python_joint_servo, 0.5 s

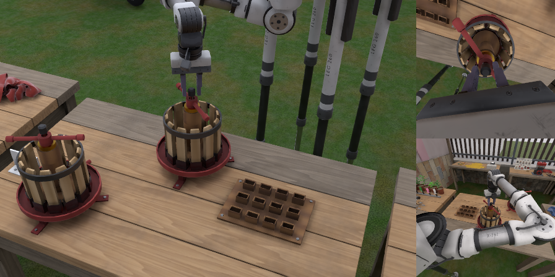R joints 50 101 -78 115 -75 96 8, 665 71 285, 0 0 -100, 86 -52 0, 32. Torso joints 665. Base. Camera 1329 1016 1016, -48 -62 -62, -79 61 -1
arm.servo_j([0.864, 1.768, -1.364, 2.003, -1.306, 1.673, 0.144])
arm.gripper.move(0.032)
torso.move(0.665)
base.move(0.000, 0.000, 0.000)

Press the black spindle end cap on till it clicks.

arm.servo_j([0.861, 1.801, -1.319, 1.975, -1.260, 1.706, 0.137])
